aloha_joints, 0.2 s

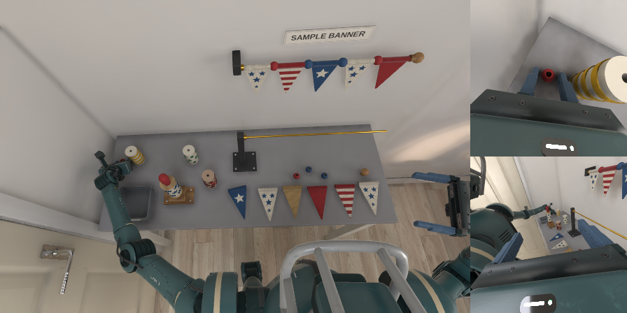R joints 13 45 44 127 -46 86 -22, 289 -265 378, 25 96 -7, 97 -25 0, 110. L joints 44 55 -22 39 -110 44 -23, 582 677 16, 67 17 -72, 25 -97 0, 39. Torso joints 404. Base. Camera 136 146 990, 42 4 -91, -2 -100 -5
[0.761, 0.955, -0.393, 0.677, -1.926, 0.769, -0.393, 0.35, 0.224, 0.791, 0.760, 2.208, -0.799, 1.503, -0.380, 1.00, 0.404, 0.000, 0.000, 0.000]

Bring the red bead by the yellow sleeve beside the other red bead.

[0.782, 0.940, -0.397, 0.644, -1.929, 0.761, -0.413, 0.35, 0.225, 0.792, 0.756, 2.208, -0.801, 1.502, -0.381, 1.00, 0.404, 0.000, 0.000, 0.000]
